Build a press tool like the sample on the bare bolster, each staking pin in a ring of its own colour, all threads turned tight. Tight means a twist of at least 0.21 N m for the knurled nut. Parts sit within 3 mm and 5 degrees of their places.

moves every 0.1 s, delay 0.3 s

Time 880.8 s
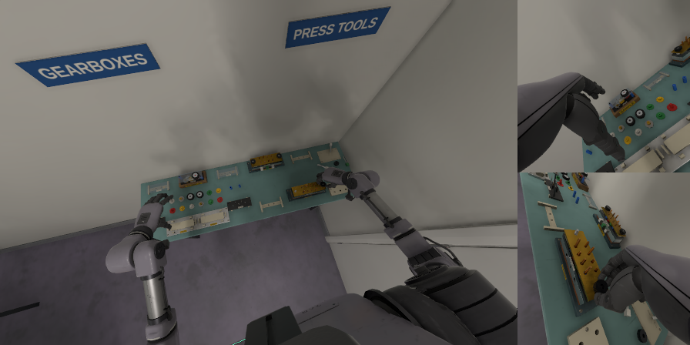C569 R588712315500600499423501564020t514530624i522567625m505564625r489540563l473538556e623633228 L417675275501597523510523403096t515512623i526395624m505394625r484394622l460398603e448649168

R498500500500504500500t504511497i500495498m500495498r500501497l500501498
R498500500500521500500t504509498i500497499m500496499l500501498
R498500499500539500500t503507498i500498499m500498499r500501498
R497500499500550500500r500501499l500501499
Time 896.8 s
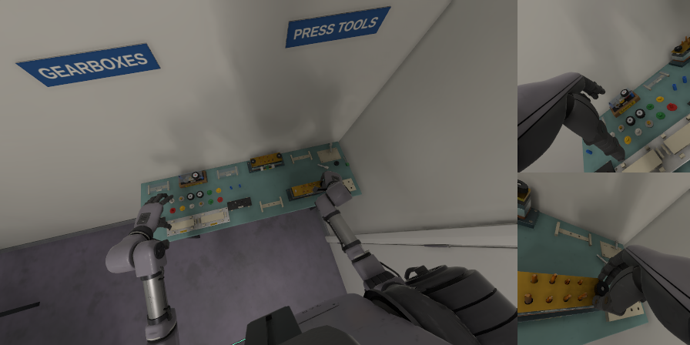C569 R587712315501600499519501598030t515524624i522569625m505569625r489540562l473539556e599646214 L417675275502597523510523403096t515512623i526395624m505394625r484394622l460398603e448649168

R501500500499448501500
R501500500499447501500
R501499501499446502500t500502500i500497500m500497500
R500499501499443502500t500504500i500495500m500495500
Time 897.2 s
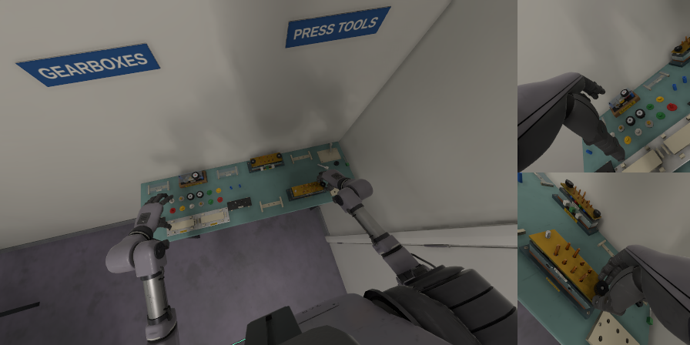C569 R587712315501600500446501584030t515524624i522570625m505569625r489540566l473538559e618637221 L417675275501597523510523403096t515512623i526395624m505394625r484394622l460398603e448649168

R499498501498451502500
R499498500498474502500t500503501i500501500
R500499499498502501500t500505499i500497499m500498499l500500499
R501501499499532500500t501512496i499493498m500495497r500500497l500500497
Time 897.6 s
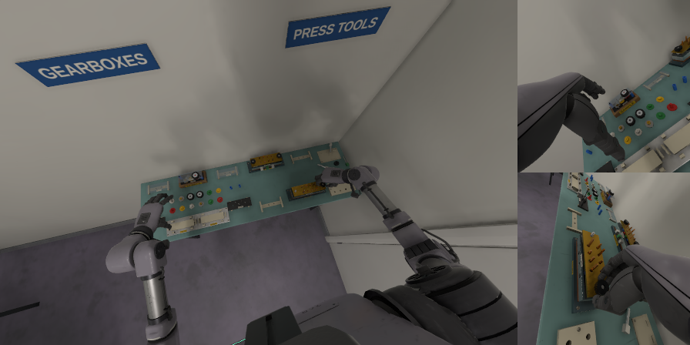C569 R588713315501600501403501522026t515526624i522568625m505567625r489540566l473538560e621633238 L418675275501597523510523403096t515512623i526395624m505394625r484394622l460398603e449649168

R500501498499550499500t502516495i499491498m500493497
R499500498499555500500t503516495i499491498m500492497r500500497l500500497
R498500499500549501500r500500497l500500498
R498500499501529501500i499491497l500500498
